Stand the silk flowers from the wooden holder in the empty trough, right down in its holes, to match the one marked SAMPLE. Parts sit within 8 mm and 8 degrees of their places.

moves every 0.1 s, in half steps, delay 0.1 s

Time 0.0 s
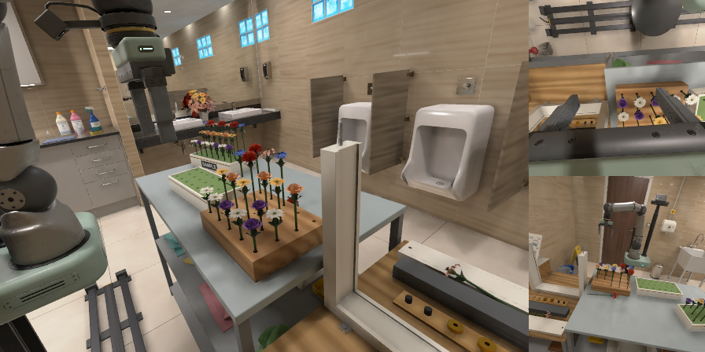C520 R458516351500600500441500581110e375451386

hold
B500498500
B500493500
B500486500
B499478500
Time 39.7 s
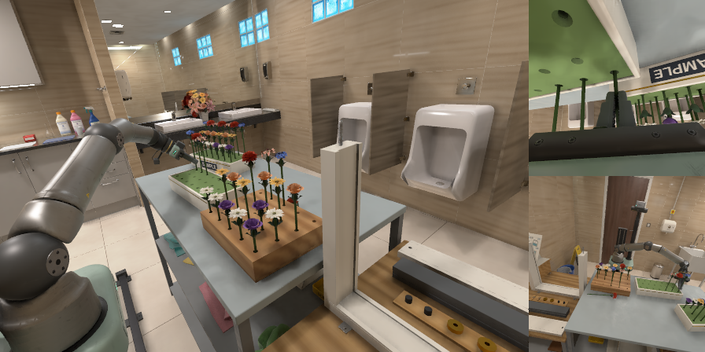C520 R414584538570567526465500594005e382529434

hold
hold
hold
R502502502500500500523
hold
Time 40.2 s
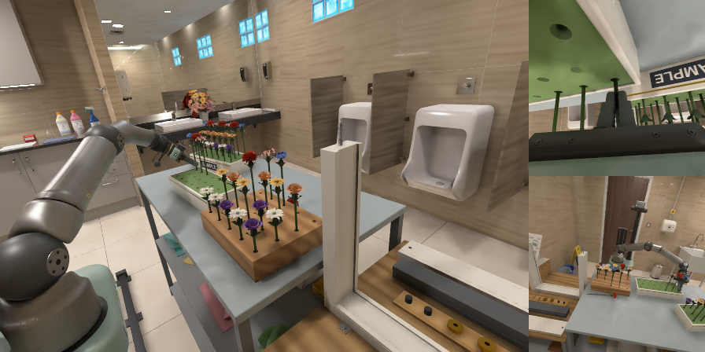C520 R414585538570567526465501594005e382529434

hold
hold
hold
hold
R488488495
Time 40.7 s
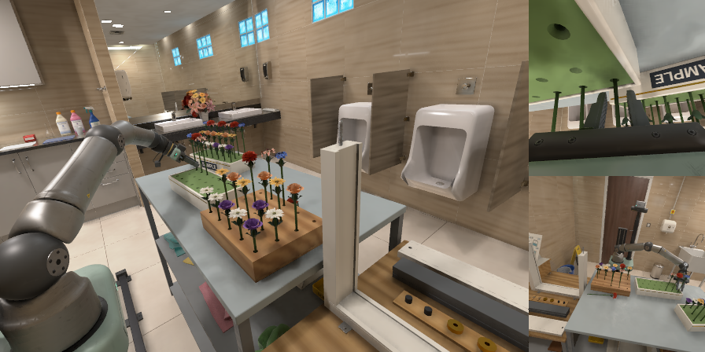C520 R415586538570567526465501594028e382529435

R477476490
R473470484
R476468476500504500500e497468484
R482452455500512502500
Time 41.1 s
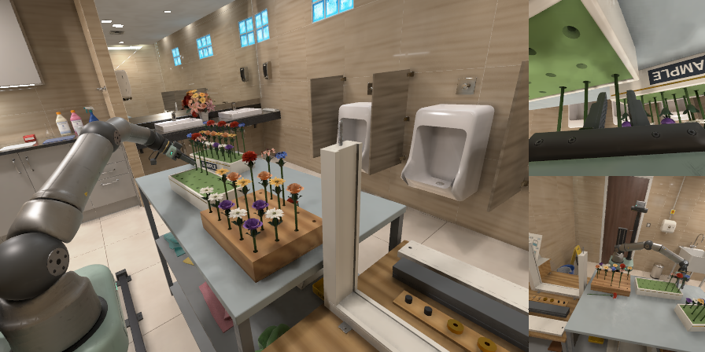C520 R410581536570567526465500594028e381524432

R492440434500518502500
R503436419498524502500
R515442414498528504500
R537454413498532504500
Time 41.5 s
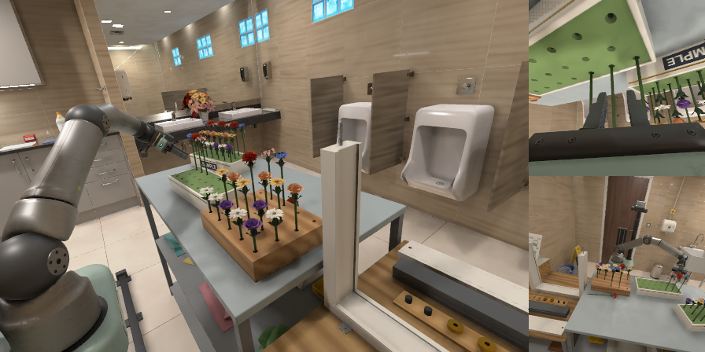C520 R409568521572568515479500598028e381509422

R557464413498536502500
R571476418498536502500
R579484419500536504500
R582490423500536504500
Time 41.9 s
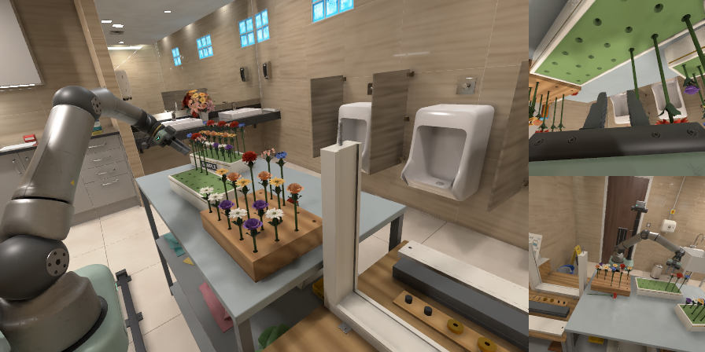C520 R421561502572570497505500600028e386500415

R584494427498536502500
R584496431498536502500
R584498431500534502500
R584502431500534502500
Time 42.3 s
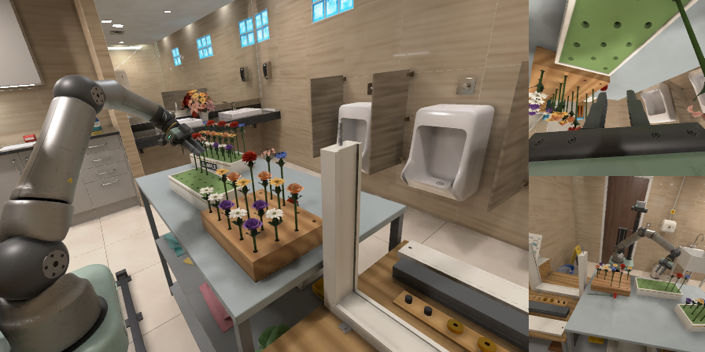C520 R440559486567571478532500595028e394496410

R585504435500534502500e543498488
R587508436500534502500
R587510436500534500500
R585516441500536500500
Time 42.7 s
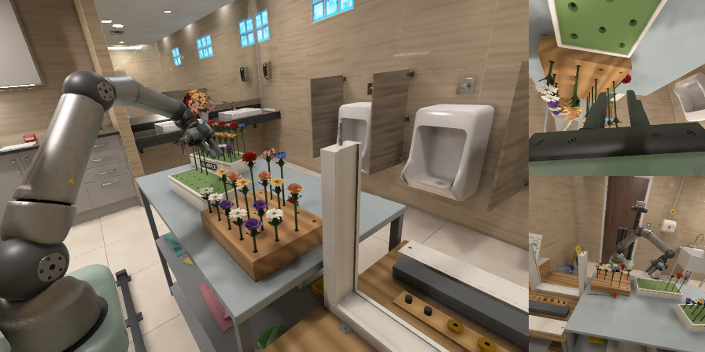C520 R459561470558572462555500583028e403496408

R585522443500536500500
R586530445498536498500
R584538451498534496500
R581552459496534496500
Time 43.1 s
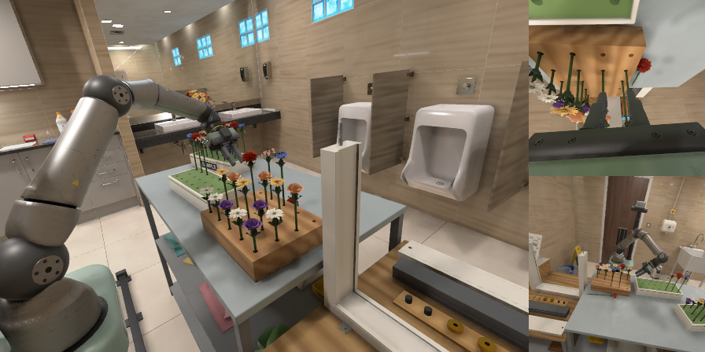C520 R478566458546571447576500565028e413503412

R575560463494532497500
R567560466494528497500
R557554467496524496500
R541544468498514498500
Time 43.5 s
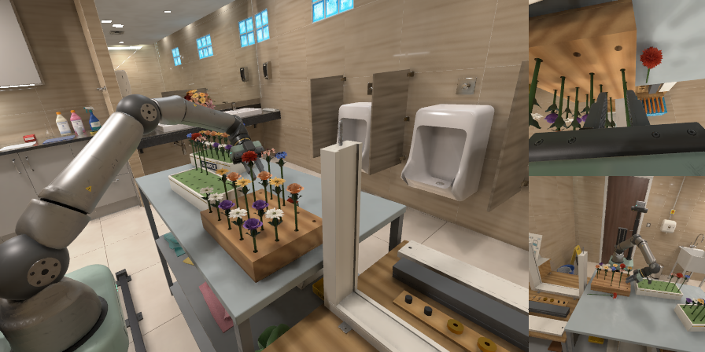C520 R494579450533568434589500545028e425516417

R524536470
R514528473
R510522479
R505512488
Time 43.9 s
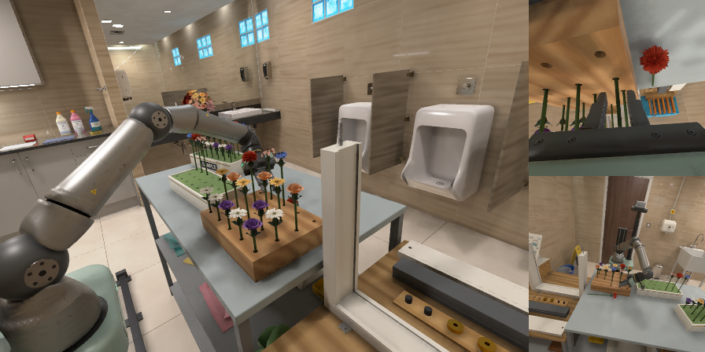C520 R499587443531567433591500542028e427517416

hold
R500500500
hold
R500500500500500500472
hold
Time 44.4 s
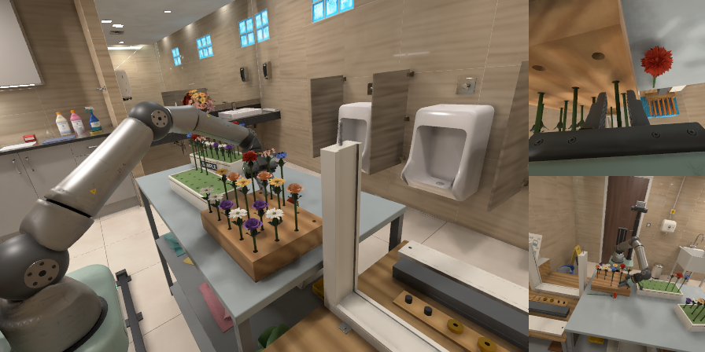C520 R499588442531567433591500542028e427516416

hold
hold
hold
hold
R500486500
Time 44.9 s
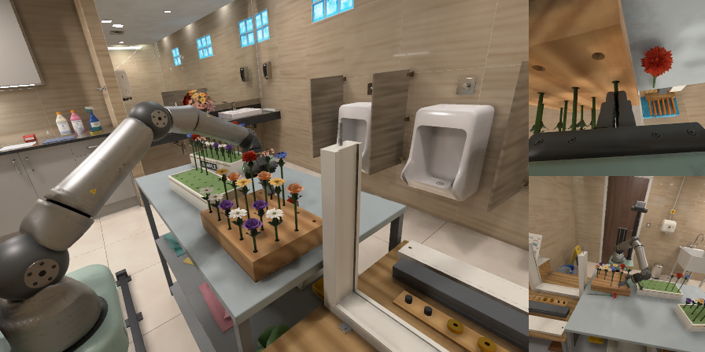C520 R499588442531567433591500542005e427516416

R500470500e503490492
R500458500e501486488
R500452500e497484490
R500446500
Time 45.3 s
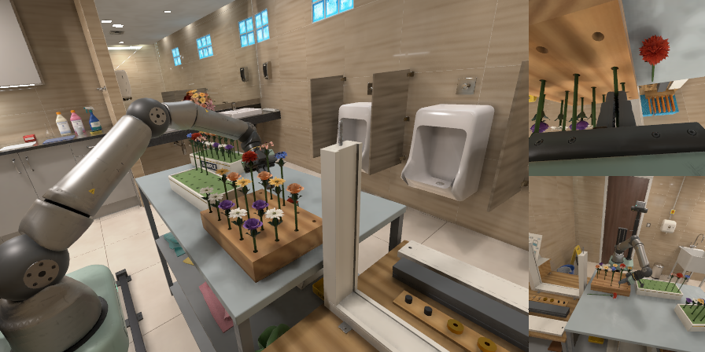C520 R499579442531567433591500542005e427513414

R500446502
R495450506500490500500
R487456513500478498500
R480462520500470498500
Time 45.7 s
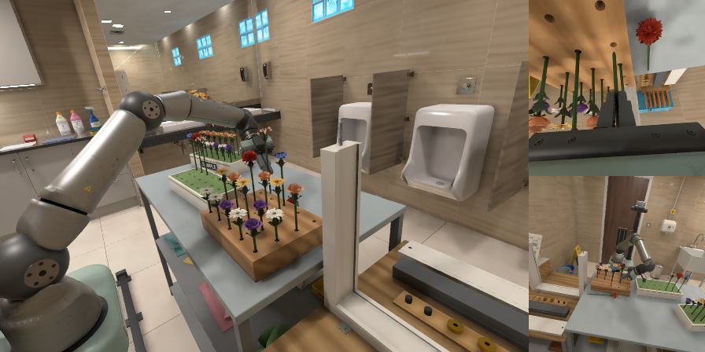C520 R498568443537567436587500549005e423507411

R478470526500466500500
R478474526500466502500
R476476526500464500500
R476480526500464500500
